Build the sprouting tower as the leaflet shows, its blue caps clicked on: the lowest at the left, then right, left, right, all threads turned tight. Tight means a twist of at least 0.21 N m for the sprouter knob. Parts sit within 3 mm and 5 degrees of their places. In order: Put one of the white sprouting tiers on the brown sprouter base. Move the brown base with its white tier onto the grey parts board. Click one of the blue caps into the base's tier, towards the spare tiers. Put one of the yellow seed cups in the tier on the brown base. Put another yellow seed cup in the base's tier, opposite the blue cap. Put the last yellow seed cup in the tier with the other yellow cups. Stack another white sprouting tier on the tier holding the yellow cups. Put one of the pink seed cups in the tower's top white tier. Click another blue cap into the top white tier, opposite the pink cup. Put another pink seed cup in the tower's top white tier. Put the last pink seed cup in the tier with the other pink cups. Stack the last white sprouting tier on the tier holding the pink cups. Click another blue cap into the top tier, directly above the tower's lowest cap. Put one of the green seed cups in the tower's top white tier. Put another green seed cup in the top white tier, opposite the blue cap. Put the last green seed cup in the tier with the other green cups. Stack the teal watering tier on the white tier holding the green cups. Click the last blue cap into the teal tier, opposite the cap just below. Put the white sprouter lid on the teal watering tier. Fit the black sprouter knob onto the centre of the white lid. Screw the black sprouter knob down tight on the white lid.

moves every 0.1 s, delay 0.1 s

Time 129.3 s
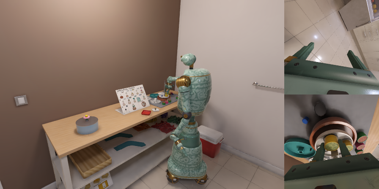C518 R587670790473594479560499420042e669607776 L611760565550559437471443423110e607659589

hold
hold
R500501500500500500510
hold
hold
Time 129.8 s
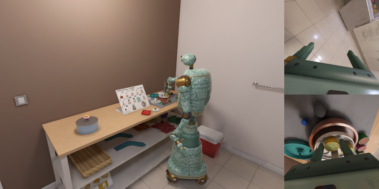C518 R587672790473594479560499420052e669608776 L611760564550559437471443423110e607659589

hold
R500495500
R500485500
R502477507500502501500
R507476523498507503500
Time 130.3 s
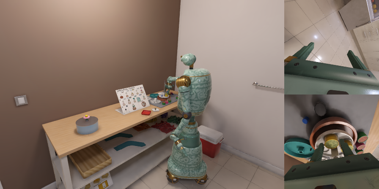C518 R587668790473594479560500420052e669607776 L611760564550559437471443423110e607659589

R511481538497512504507
R514493550498517504500
R516504554499519502500
R517514554500519500500
R518519551501517498500
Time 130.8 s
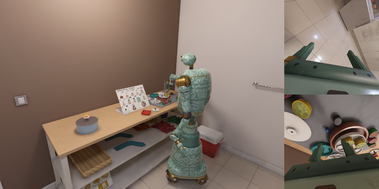C518 R595664816462592486534499406059e670604777 L611760564550559437471443423110e607659589

R521521545502516497500
R522520537502513496500
R520515527501510496500
R516509517501506497500
R509504508501503498500
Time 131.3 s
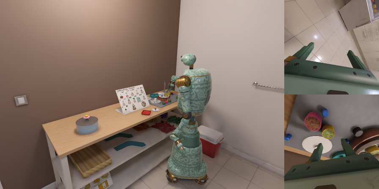C518 R606673834465594494513499401059e663607777 L611760564550559437471443423110e607659589

R503501502501501499500
hold
hold
R501511499
R502520498
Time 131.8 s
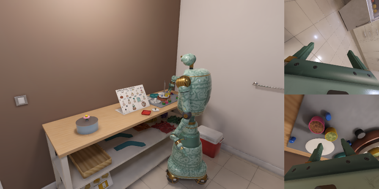C518 R607675834466594495513500401059e663608777 L611760564550559437471443423110e607659589

R502523498
R501520500
R500512500
R500504500
hold
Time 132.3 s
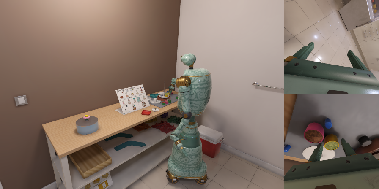C518 R607683834466594495513500401059e659612775 L611760564550559437471443423110e607659589

hold
R500499500500500500481
hold
hold
R500499499500500500496
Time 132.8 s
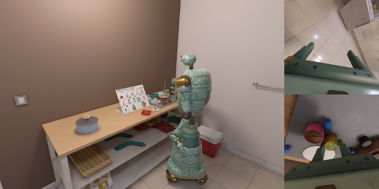C518 R607683834466594495512500401043e659612775 L611760564550559437471443423110e607659589

hold
hold
R500498500
R498490498500498500500
R495480495500494500500
R489473487500487500500e507487505
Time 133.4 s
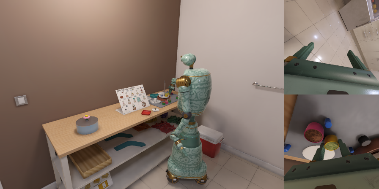C518 R606680833466594495515500401043e661610776 L611760565550559437471443423110e607659589

R482471479500480500500
R477471474499474500500
R475472473499471500500
R473476472499470500500
R473480472499470500500
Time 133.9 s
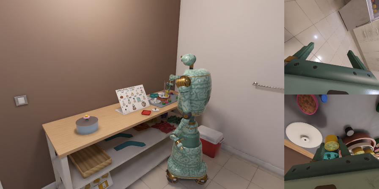C518 R596666822472594482554500416043e657605778 L611760564550559437471443423110e607660589

R474484472500470500500
R475487472500471500500
R476491472499471500500
R476494472499470500500
R478499472500471500500
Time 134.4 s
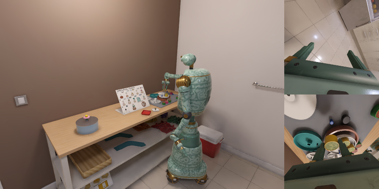C518 R583659808484594470588500452043e646605777 L611760564550559437471443423110e607660589

R480502473500472500500
R483505474500474500500
R486507477500477500500
R491507481499482500500
R495506486499487500500
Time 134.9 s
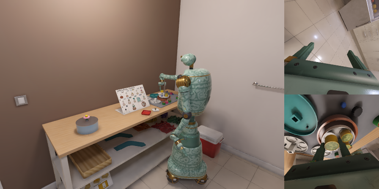C518 R573661795500594466600500500043e633606772 L611760564550559437471443423110e607660589

R498504493500493500500
R499501498
hold
hold
R500508499
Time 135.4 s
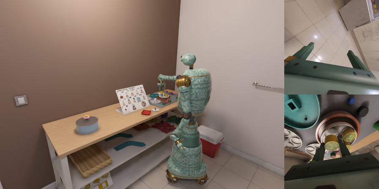C518 R572662791505594466599499512043e630607771 L611760564550559437471443423110e607660589

R500517498
R500520498
R500517500
R500510500
hold
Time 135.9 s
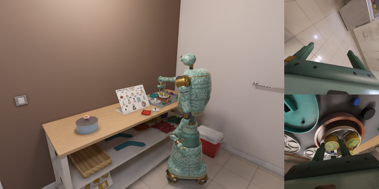C518 R571671790505594466599499512043e628611769 L611760564550559437471443423110e607660589

hold
hold
R501500501
R502500501
R501500501
hold
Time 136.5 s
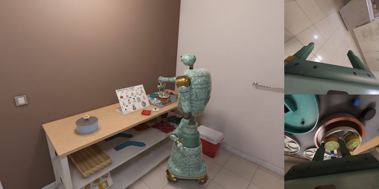C518 R572671791505594466599500512043e629611769 L611760564550559437471443423110e607660589

hold
hold
R500500500500500500510
hold
hold
hold
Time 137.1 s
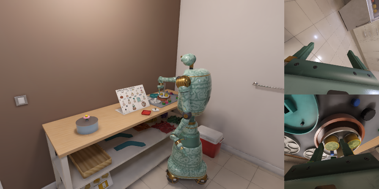C518 R572671791505594466599499512053e628611769 L611760564550559437471443423110e607660589

R500493499
R500482499501499500500
R494473499505495501500e505487507
R484469498511489503500
R473474497517484504493
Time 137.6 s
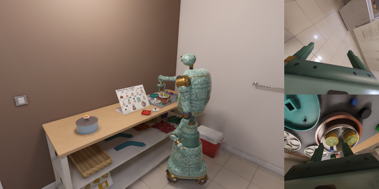C518 R571664791505595469599500515053e630608770 L611760564550559437471443423110e607660589

R464483496520482506500
R457492496521482508500
R455499497521482510500
R453504497521482512500
R452509496521481513500
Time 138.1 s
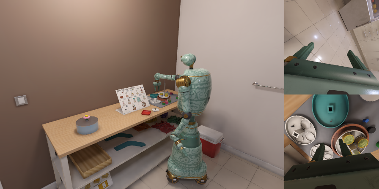C518 R549657789495600509588500548046e621607766 L611760564550559437471443423110e607660589

R453511496520481515500
R454512496518482516500
R457512496517482517500
R461512496516482519500
R467511496515482519500
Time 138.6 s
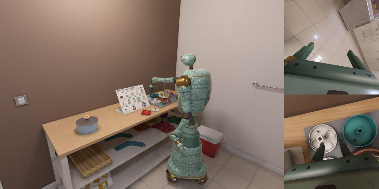C518 R527662787466588533570500572046e617612762 L611760564550559437471443423110e607660589

R474508497512483518500
R481506497509485515500
R489504498506489512500
R494502500504494508500
hold
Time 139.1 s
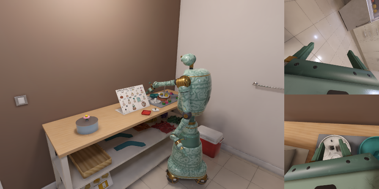C518 R514666786434567535547500588046e621619761 L611760564550559437471443423110e607660589

R500501500500499501500
R501500500
hold
R500504499
R499512498
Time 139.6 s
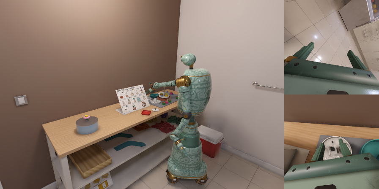C518 R513666786431564534545500590046e622619761 L611760564550559437471443423110e607660589

R499519497500499500500
R500523497
R501523498
R501520499
R500513500
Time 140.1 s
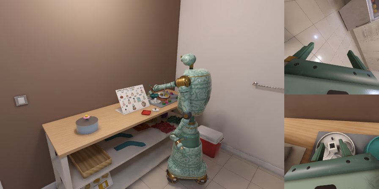C518 R513677785431564533544501590046e620623757 L611760564550559437471443423110e607660589

hold
hold
hold
R501500500500500500460
R500500500500500500460
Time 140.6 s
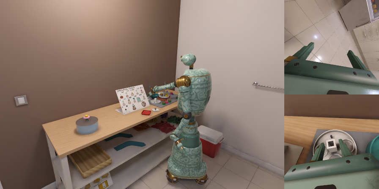C518 R513679785431564533544501590043e620624756 L611760564550559437471443423110e607660589

R500499500500500500472
hold
R500493500
R501482500
R504468501
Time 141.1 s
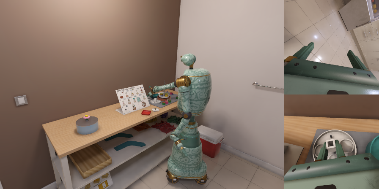C518 R513678785431564533544500590023e621623758 L611760564550559437471443423110e607660589

R507454501
R511444503
R514439504
R516435505500501500500
R517435506500502500500
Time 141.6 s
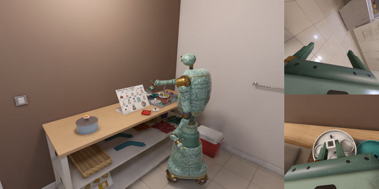C518 R518651786431564533544500590024e630613769 L611760564550559437471443423110e607660589

R519436507500502500500
R521436508500503500500
R522437508500505500500
R524438509500506500500
R526439510500506500500
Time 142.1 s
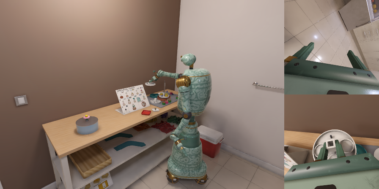C518 R529618790433564538550501587024e637598776 L611760564550559437471443423110e607660589

R528439512500507500500
R530440513500509500500
R532441514500511500500
R535443515500513500500
R538445516500514500500
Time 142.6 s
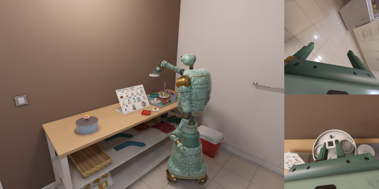C518 R545587796440564548563500578024e643584779 L611760564550559437471443423110e607660589

R541448518500516500500
R545452521500519500500
R548459522500522500500
R551466524500525500500
R551478525500528499500
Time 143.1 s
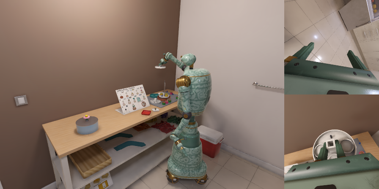C518 R566564805456564563582501557024e648572779 L611760564550559437471443423110e607660589

R549491526500530499500
R545506525501530500500
R541520523501530500500
R535533520500530500500e513496500
R530545518500530500500e509497500
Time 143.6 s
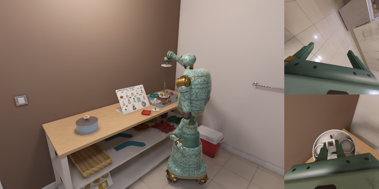C518 R591563818493564576600500508024e656566779 L611760564550559437471443423110e607660589

R524552515500527500500e504498500
R517554513500523500500e500501500
R511546509500518500500e494506501
R507534505500513500500e493507501
R504521502500508500500
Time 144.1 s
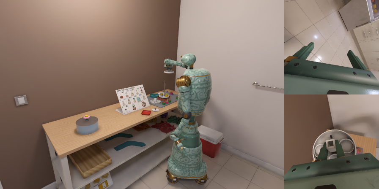C518 R602589825528564571593500463024e657567779 L611760564550559437471443423110e607660589

R501508500
R500501499
hold
hold
B500502501
